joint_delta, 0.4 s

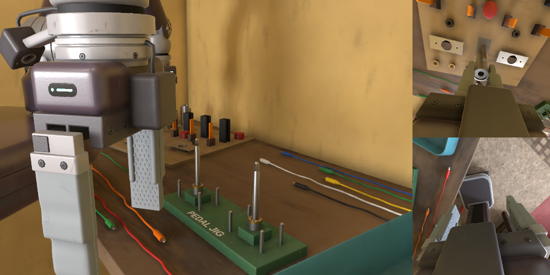R joints -15 2 19 123 0 36 16, 330 -112 170, 0 0 -100, 0 -100 0, 94. L joints 92 31 18 87 -1 44 -27, 40 630 118, -1 1 -100, 91 -42 -1, 27. Torso joints 713. Base. Camera 470 -338 304, -28 93 -25, 96 29 -1

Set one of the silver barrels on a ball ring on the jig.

R500500500500501500500500 L416382518611504495758473 B500500500
